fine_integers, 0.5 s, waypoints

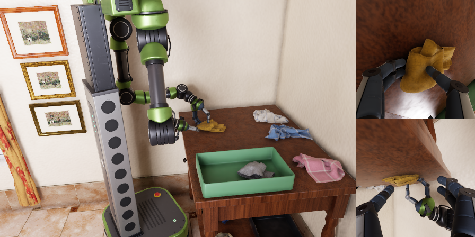R 318 -63 824, 69 46 -56, -55 84 0, 89, tips 0 -54 145, 12 52 147, -12 53 146. L 467 14 790, 20 -36 -91, 44 -80 41, 41, tips 0 29 145, 12 -29 146, -12 -29 146. Base. Camera -327 -1252 1542, 39 81 -43, 89 -46 -5
31839,-6334,82361,-6247,20890,3324,8933,0,-5382,14535,1151,5238,14691,-1151,5283,14639,46702,1367,78992,26398,6760,1421,4103,0,2933,14523,1152,-2881,14621,-1151,-2878,14641,0,0,0

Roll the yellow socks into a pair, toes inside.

31840,-6381,82429,-6280,20984,3366,8909,0,-5405,14611,1151,5275,14688,-1151,5261,14709,46872,828,78992,25773,6607,1613,0,0,144,13702,1152,-471,14089,-1152,-377,14029,13,29,3
